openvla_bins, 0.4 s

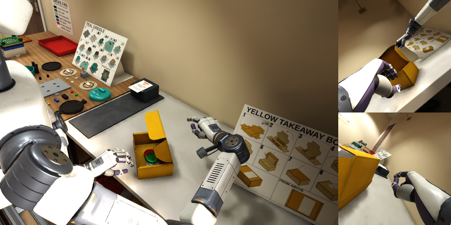R 108 83 956, -27 33 90, -27 -93 25, 0, tips 33 78 94, 29 109 122, 5 40 64, -10 38 59, -22 38 55. L -156 205 932, 64 29 71, -58 79 19, 20, tips 15 -29 124, 21 -64 125, 4 -65 126, -13 -65 122, -28 -67 109. Base. Camera 1575, 6 -81 -59

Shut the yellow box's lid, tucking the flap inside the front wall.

128 127 128 128 127 128 1 128 128 128 128 128 128 128 128 128 128 128 128 128 128 128 127 135 133 128 128 129 53 128 128 128 128 128 128 128 128 128 128 128 128 128 128 128 128 128 128
